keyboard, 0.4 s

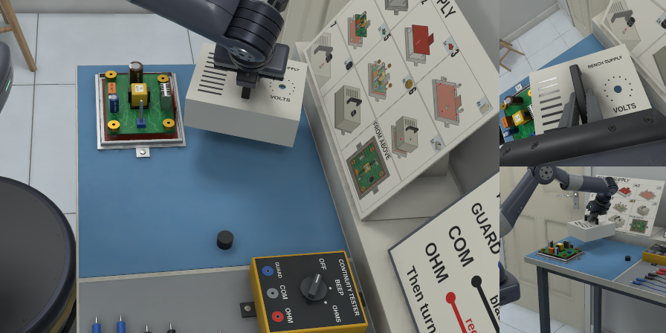R 98 741 869, 9 82 56, 99 -1 -15, 14. Base. Camera 886, 10 74 66, 99 -13 0

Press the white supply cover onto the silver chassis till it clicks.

> a77 r21 w15 e31 x13
